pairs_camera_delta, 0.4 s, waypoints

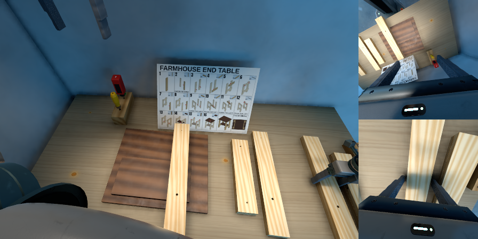R 648 273 769, 0 59 80, 99 9 -7, 94. L -244 -229 438, 0 60 80, -95 -25 20, 128. Base. Head 19 53. Camera 801, 0 -60 -80

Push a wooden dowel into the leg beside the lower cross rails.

R: position x=+24 y=-27 z=-41 rotation rx=-0.2 ry=+0.3 rz=+0.1 | L: position x=-1 y=+0 z=+0 rotation rx=+0.0 ry=-0.2 rz=+0.1 | base forward=+0 left=-1 turn_left=+0.0
